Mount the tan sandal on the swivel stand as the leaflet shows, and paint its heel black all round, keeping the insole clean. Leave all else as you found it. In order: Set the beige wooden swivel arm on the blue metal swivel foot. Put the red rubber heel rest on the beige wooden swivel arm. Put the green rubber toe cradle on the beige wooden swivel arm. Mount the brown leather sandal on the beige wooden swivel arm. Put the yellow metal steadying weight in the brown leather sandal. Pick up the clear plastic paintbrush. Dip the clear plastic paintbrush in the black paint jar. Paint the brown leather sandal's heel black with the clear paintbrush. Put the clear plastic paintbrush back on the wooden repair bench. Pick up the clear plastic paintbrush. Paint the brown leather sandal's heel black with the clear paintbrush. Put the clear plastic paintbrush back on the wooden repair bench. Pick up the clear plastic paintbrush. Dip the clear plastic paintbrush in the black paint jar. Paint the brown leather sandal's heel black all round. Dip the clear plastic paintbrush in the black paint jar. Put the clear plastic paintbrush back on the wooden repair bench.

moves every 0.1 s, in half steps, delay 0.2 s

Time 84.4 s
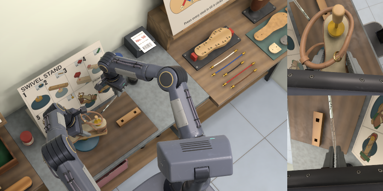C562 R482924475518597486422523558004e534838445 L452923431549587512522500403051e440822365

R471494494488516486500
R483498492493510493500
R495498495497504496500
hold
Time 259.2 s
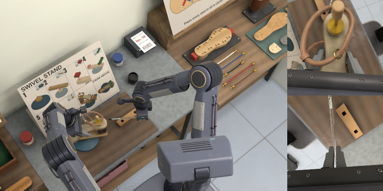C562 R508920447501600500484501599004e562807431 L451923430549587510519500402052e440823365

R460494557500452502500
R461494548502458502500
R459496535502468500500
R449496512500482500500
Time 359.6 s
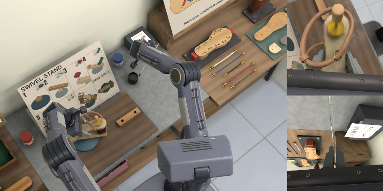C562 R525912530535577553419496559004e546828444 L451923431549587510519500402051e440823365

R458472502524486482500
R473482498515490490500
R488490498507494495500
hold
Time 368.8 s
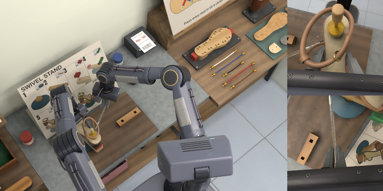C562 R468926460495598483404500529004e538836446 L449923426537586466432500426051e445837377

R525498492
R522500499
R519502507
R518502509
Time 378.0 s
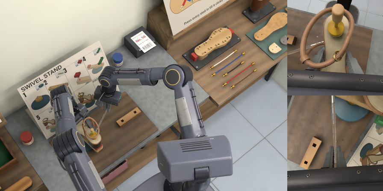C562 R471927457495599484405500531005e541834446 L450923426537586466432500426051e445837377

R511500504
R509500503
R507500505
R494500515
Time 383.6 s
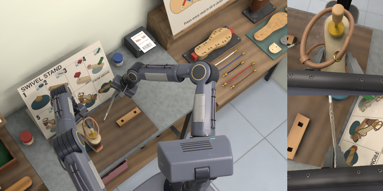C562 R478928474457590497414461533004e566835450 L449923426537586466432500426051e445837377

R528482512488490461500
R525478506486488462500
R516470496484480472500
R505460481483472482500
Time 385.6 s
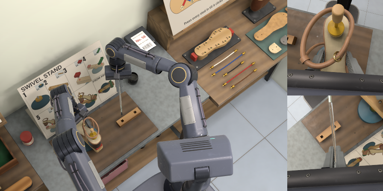C562 R486906474506596473400504492004e547834447 L449923426537586466432500426051e445837377

R547480612563522491500e510472486 L502502500500484500500
R546482602561520491500 L502502502500476500500
R542484591559520491500 L505502503500468502500
R541484583561520491500 L505500503500464502500
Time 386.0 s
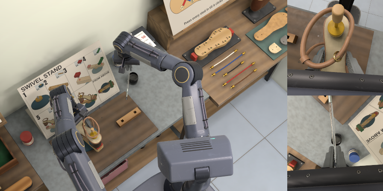C562 R496903497511599509401510509004e550827444 L450923426539586467435500424051e445837377

R538490575563522489500 L505500503500464500500
R537496571565524488500 L503500504500464500500
R532506562559522491500 L503500504500464500500
R524514551551516492500e457534509 L503500504500464500500
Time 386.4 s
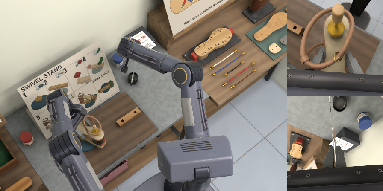C562 R506900519524582551405509531004e547823441 L451923427545587479457500410051e443833374

R509530531534510495500 L503500504500464500500
R498544514518506497500 L503500504500464500500
R489548494508502499500 L503500504500464500500
R487548478 L501502504500464500500
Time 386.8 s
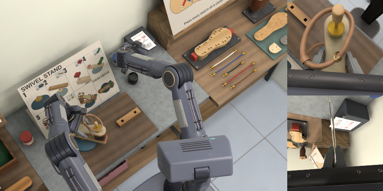C562 R511904530536559572410501544004e539828442 L451923428549587491482500402051e441829370

R488542473 L501500504500464500500
R493528481 L501500504500466500500
R496514488 L501502506500466500500
R499504494 L501500506500466500500
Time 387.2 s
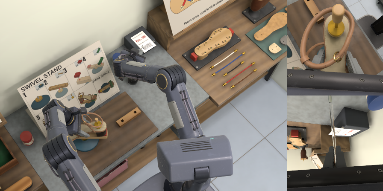C562 R508914528537556574411499545004e534833443 L451923430550587504508500400051e440825367

L499500504500468500500
L499500504500466500500
L499502504500464500500
R502496498 L499502504500464500500
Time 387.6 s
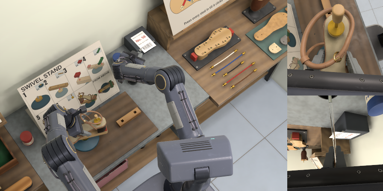C562 R508916526537556574411500545004e533834443 L451923431548587515529500404051e440821364

R502490502 L499500504500464500500
R505480507 L499500504500464500500
R508466515 L497500505500466498500
R513456518 L497502505500466500500
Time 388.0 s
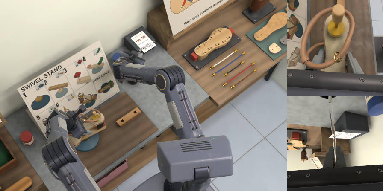C562 R508915527537556574411500545004e534834443 L451923433541587528555500417050e442817362

R514452512 L497502505500466500500
R514452502499504504500 L497502505500464500500
R517464477496516511500 L496500503500464500500
R521478452491526520500 L494502503500466500500
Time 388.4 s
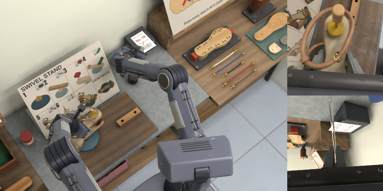C562 R510907530537556574411500545004e536830442 L450923434533587538575500434050e444814360

R521494436488536526500 L496502503500468500500
R522506428485544533500e528482498 L496502503500472500500
R518516418485546535500e530484500 L496502501500480500500
R517520409483548535500 L498502500500488500500
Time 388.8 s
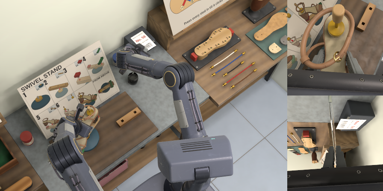C562 R514902522541565564420491560004e541823440 L449923435522587545589501455050e447811360

R509522400483550537500 L500502500500494500500
R504526394481552537500
R498526393483548535500
R492528394483546535500
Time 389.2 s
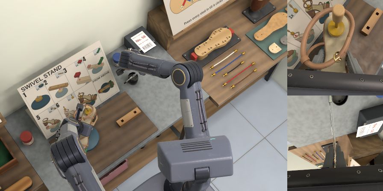C562 R517906504540582542449482584004e548818439 L449923435517587547593500464050e449810360

R483528385483548537500
R476528378483550537500
R467528372481550537500
R461528372481550537500e529486490
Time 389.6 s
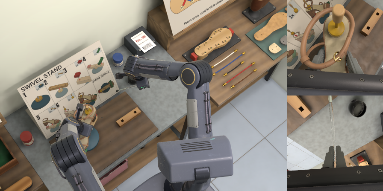C562 R515912481527594520486484598004e555813436 L448923435517587547593500464050e449810360

R461528372481548535500
R464526378483544533500
R468524379482540531500
R471524375480538529500
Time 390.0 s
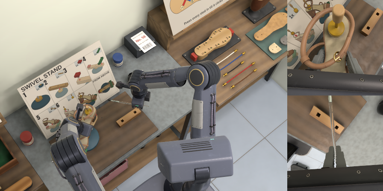C562 R508918455505600502524497597004e561809433 L448923435517587547594501465050e449810360

R471524371478538530500
R469522373480538529500
R468518383482536527500
R468514396482532525500
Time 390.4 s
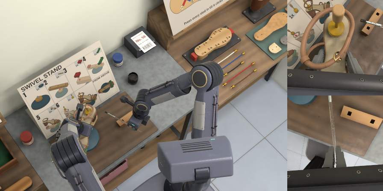C562 R501924429482598490549517585004e562806430 L448923435517587547594501465050e449810360

R474508419487526520500
R482504444490518514500
R489502469495508507500
hold
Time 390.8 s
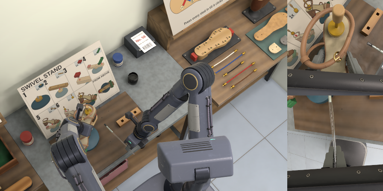C562 R495927408463592486563536569004e552804426 L448923435517587547594500465050e450810360

hold
hold
hold
hold
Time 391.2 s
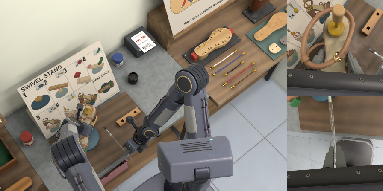C562 R494927405459590485564540566004e549804425 L448923435517587547594500465050e450810360

hold
hold
R487498506508504489500
R472496514519506477500
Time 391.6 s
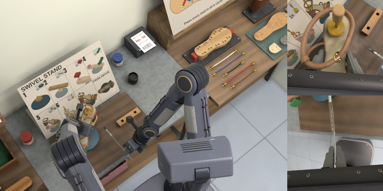C562 R494927405459590485564540566004e549804425 L448923435517587547594500465050e449810360

R460492516524506472500e411468404 L500502498
R460490518526506474500e425480416
R461490520526508474500
R445490526521506477500
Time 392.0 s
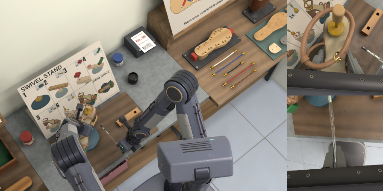C562 R489927407471596495570525567004e537799413 L448923435517587547594500465050e449810360

R426490533516504483500
R451492536509502491500
R493492531
R519496519
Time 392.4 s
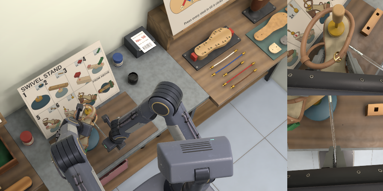C562 R479925412486599510575504566004e524800403 L448923435517587547594500465050e449810360

R522498511
R520500501
R522500497
R520500497
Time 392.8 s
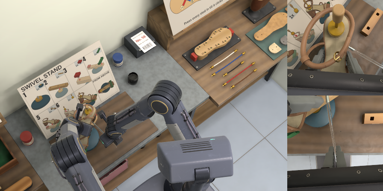C562 R477924417489599512574500567005e525800405 L448923435517587547593501465050e449810360

R518502497
R514500498
R512500498
R512500498
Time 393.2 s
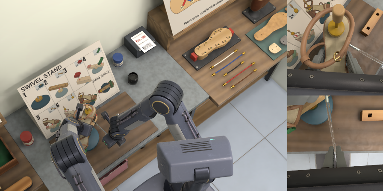C562 R480924417488599512574500567005e526799404 L448923435517587547593500464050e449810360

R514502498
R514502496
R514502496
R506502483
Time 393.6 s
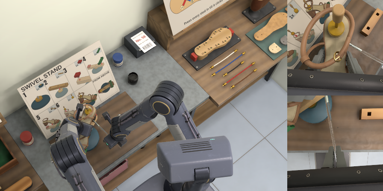C562 R481924416488599512574500567005e526799404 L448923435517587547593500465050e449810360

R493502469
R471504484
R451506509
R468506527500500500500
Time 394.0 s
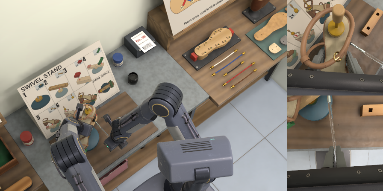C562 R481925413489599512575500566004e525798401 L448923435517587547594500465050e449810360

R500502528
R519500517
R520498509
R520500501
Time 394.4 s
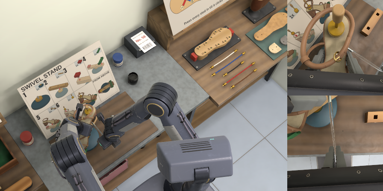C562 R476926416489599512575500567004e522801404 L448923435517587547594500465050e449810360

R524502496
R520502497
R516502498
R514502498
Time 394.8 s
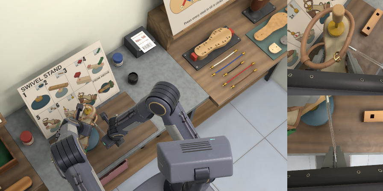C562 R478926417489599512574500567005e524800404 L448923435517587547594500465050e449810360

R512500498
R514500498
R514502496
R514502498
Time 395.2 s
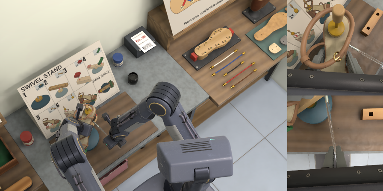C562 R480927416488599512574500567005e524800403 L448923435517587547594501465050e449810360

R512502496
R506500483
R494500471
R471504484
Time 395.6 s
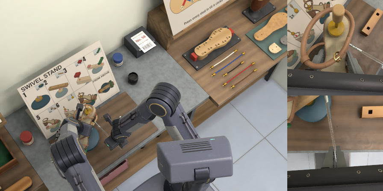C562 R482927416488599513574500567005e524800403 L448923435517587547594501465050e449810360

R449510510
R465508525
R500502528
R521498517
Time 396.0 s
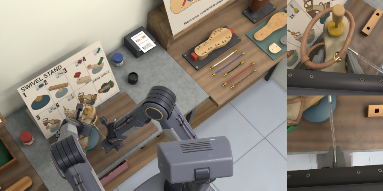C562 R476928413489599513576500565004e519802401 L448923435517587547594500465050e449810360

R522500509
R522502501
R522502497
R520502497
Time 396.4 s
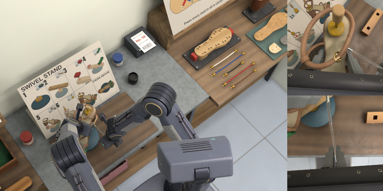C562 R477929417489599512574500567005e521802404 L448923435517587547594501465050e449810360

R516502498
R512500498
R512500498
R514500498
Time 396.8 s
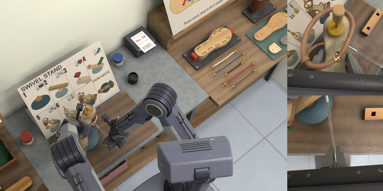C562 R480930416488599512574500567005e521802403 L448923435517587547594501465050e449810360

R514502498
R514502498
R512500496
R504500483
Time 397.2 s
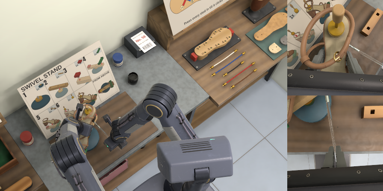C562 R481930416488599512574500567005e521801403 L448923435517587547594501465050e449810360

R494500471
R471504484
R449508510
R468510527
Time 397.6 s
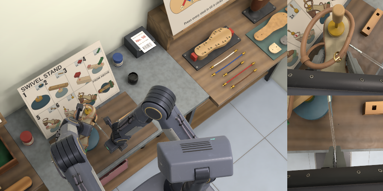C562 R482930413489599513575500566004e520801400 L448923435517587547594501465050e449810360

R502504526
R521500517
R522498509
R520500501
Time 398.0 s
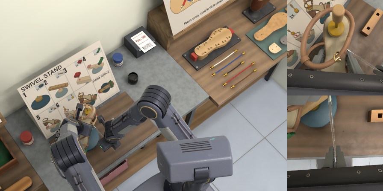C562 R476932416489599512575500566004e517804403 L448923435517587547594500465050e449810360

R522502497
R520502497
R516502498
R514500498
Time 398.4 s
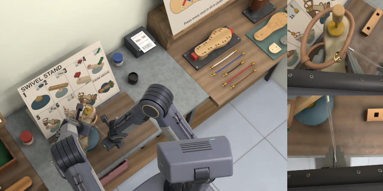C562 R479932417489599512574500567005e518804403 L448923435517587547594501465050e449810360

R512500498
R512500498
R514500496
R514500496
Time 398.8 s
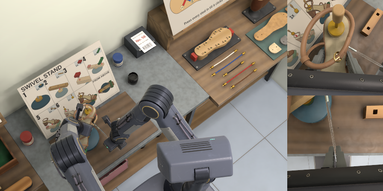C562 R481933416489599512574500567005e518803403 L448923435517587547594501465050e449810360

R512500496
R504500485
R495500468
R505490463495500507500
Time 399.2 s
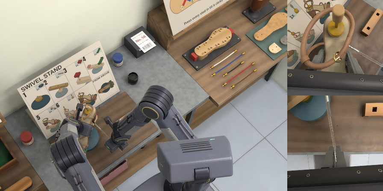C562 R482933415489599512574500567005e518803402 L448923435517587547594501465050e449810360

R526478470486496516500
R539476480479494523500
R538484482478494526500
R536488481476494526500
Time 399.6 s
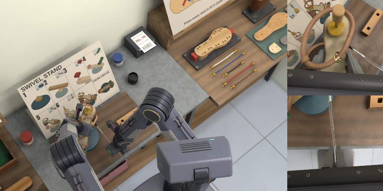C562 R483932410486598510575504566004e521800400 L448923435517586547594500465050e449810360

R533488479476494528500
R528490484479494523500
R517494489488496514500
hold
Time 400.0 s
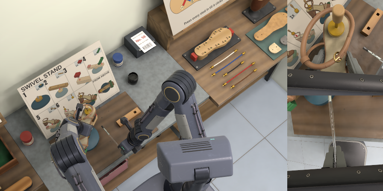C562 R492928406465593491568532566004e540800417 L448923435517587547594501465050e449810360

R501498496498500502500
hold
hold
hold
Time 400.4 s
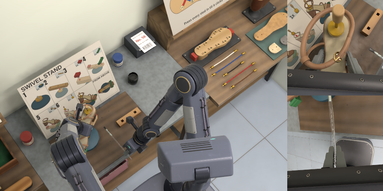C562 R494927404459590485564540565004e548803424 L448923435517587547594501465050e449810360

R483498507510502486500
R466496517520504475500
R456490519528506470500e416472411
R457490521530508469500e428484422
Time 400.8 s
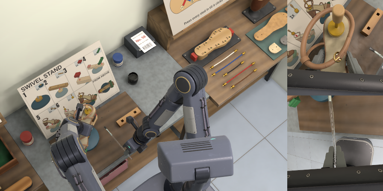C562 R493927405462592487566537566004e545802422 L448923435517587547594501465050e449810360

R451488526526508474500e437500445
R434490532519506479500
R435490536512504486500
R473492534
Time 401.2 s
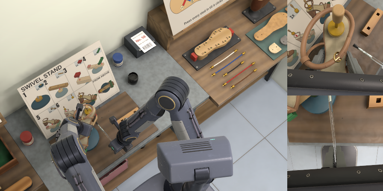C562 R483926410483598507574509566004e530799407 L448923435517587547594501465050e449810360

R510494525502500500500
R520496515
R521500507
R522500499
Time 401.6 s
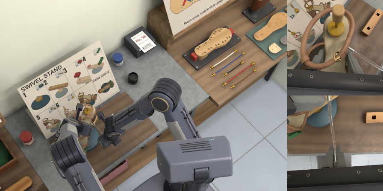C562 R476924416489599512574500567004e526801408 L448923435517587547594500465050e449810360

R521500495
R516500498
R516502498
R514502498
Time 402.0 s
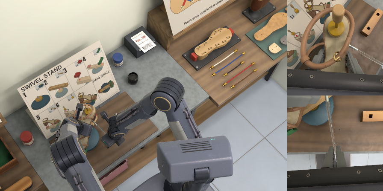C562 R479924416489599512574500567005e527800408 L448923435517586547594501465050e449810360

R512500498
R512500498
R514500498
R514500498
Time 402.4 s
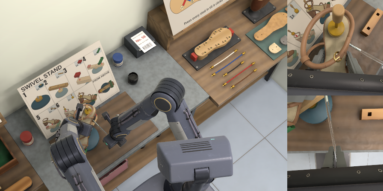C562 R481924416489599512574500567005e528799407 L448923435517586547594501465050e449810360

R509500491
R500502474
R482504474502504500500
R459506496
